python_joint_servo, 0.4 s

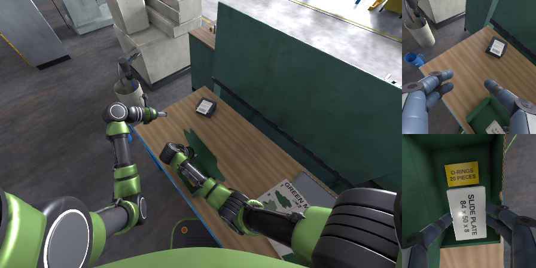R joints -47 15 75 -39 -97 -81, 445 75 940, 0 1 -100, -59 81 1, 51, tips 0 -34 145, 12 34 146, -12 34 146. L joints 13 9 111 54 -94 74, 618 218 1164, 63 -12 -76, -11 -99 7, 51, tips 0 35 145, 12 -34 147, -12 -34 146. Torso joints 813. Base. Head 0 58. Camera 104 2 1804, 53 0 -85, 0 -100 0
right.servo_j([-0.829, 0.260, 1.312, -0.680, -1.697, -1.411])
right.gripper.move(0.051)
right.move_thumb(0.000, -0.034, 0.145)
right.move_index(0.012, 0.034, 0.146)
right.move_middle(-0.012, 0.034, 0.146)
left.servo_j([0.227, 0.159, 1.942, 0.938, -1.635, 1.298])
left.gripper.move(0.051)
left.move_thumb(0.000, 0.035, 0.145)
left.move_index(0.012, -0.034, 0.147)
left.move_middle(-0.012, -0.034, 0.146)
torso.move(0.813)
base.move(0.000, 0.000, 0.000)
head.move(0.000, 1.012)

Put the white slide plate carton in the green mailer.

right.servo_j([-0.826, 0.283, 1.273, -0.687, -1.678, -1.413])
right.gripper.move(0.036)
right.move_thumb(0.000, -0.019, 0.142)
right.move_index(0.012, 0.021, 0.144)
right.move_middle(-0.012, 0.021, 0.144)
left.servo_j([0.227, 0.158, 1.943, 0.940, -1.635, 1.297])
left.move_index(0.012, -0.034, 0.146)
left.move_middle(-0.012, -0.034, 0.147)
head.move(-0.002, 1.013)
